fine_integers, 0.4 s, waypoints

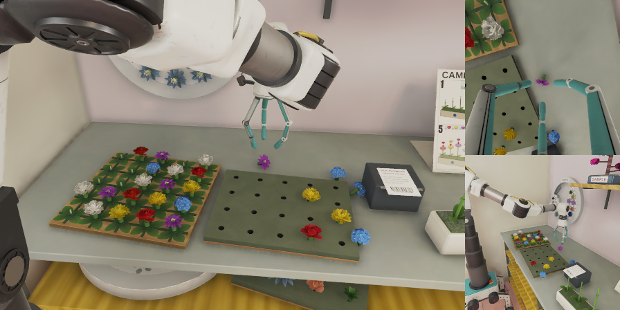R 682 -347 88, 0 0 -100, 59 -81 0, 56, tips 0 -34 199, 30 17 200, -30 17 200. Base. Camera -250 -329 604, 85 7 -52, 9 -100 1
68224,-34746,8799,29840,9749,-52,5618,0,-3442,19941,3002,1709,19969,-3000,1705,19975,0,0,0

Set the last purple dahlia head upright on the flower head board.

68241,-34664,9358,30323,8122,-50,5621,0,-3453,19940,3073,1765,19951,-3048,1724,19980,1,6,-2
